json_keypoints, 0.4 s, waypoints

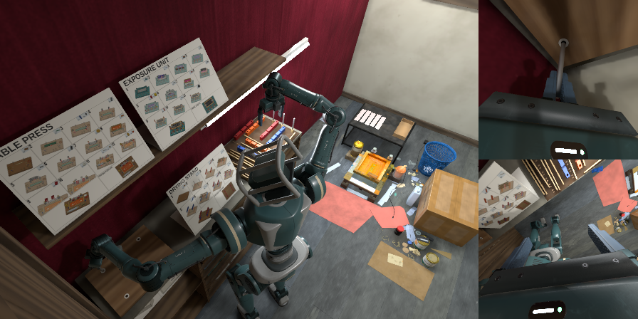R 372 -239 498, 0 0 -100, 0 -100 0, 110. L 368 746 110, 22 42 -88, -90 44 -1, 9. Base. Camera -474 488 1430, 56 -36 -74, -55 -83 -1
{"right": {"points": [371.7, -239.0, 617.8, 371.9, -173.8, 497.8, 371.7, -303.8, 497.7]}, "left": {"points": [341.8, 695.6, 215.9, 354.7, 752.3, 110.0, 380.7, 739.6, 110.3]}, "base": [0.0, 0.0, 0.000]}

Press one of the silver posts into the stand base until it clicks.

{"right": {"points": [372.0, -238.2, 617.9, 372.2, -173.1, 497.9, 372.1, -303.1, 497.8]}, "left": {"points": [341.5, 693.6, 213.4, 357.8, 747.9, 107.1, 375.8, 739.2, 107.3]}, "base": [0.0, -0.1, 0.000]}
